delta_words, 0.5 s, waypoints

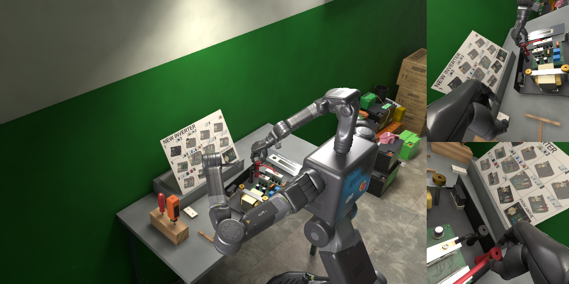R 224 1265 1620, -1 100 0, -99 -1 11, 11, tips 14 29 124, 15 65 125, 7 45 63, -10 43 56, -22 42 51. L 4 1102 1268, 0 100 0, 0 0 -100, 19, tips 15 -23 124, 15 -71 125, 6 -43 74, -10 -40 66, -22 -39 59. Base. Camera 1375, 0 57 82, 100 1 0

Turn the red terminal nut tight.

R right 0 tipaway 0 close 11t504514496i502484495m500500500r500500500l501500500 L right 0 open 1t500500500i500500500m500499500r500500500l500500501 B500500500
